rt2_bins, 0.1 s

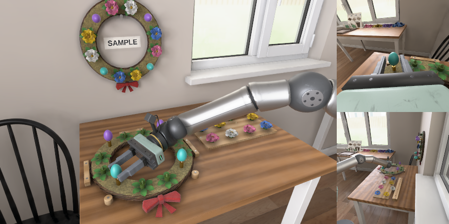R 802 335 65, 34 91 -22, 94 -35 -1, 40. Base. Camera 483 645 454, 42 -79 -45, -88 -47 0

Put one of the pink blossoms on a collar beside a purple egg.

0 126 122 135 128 128 128 162 128 128 128
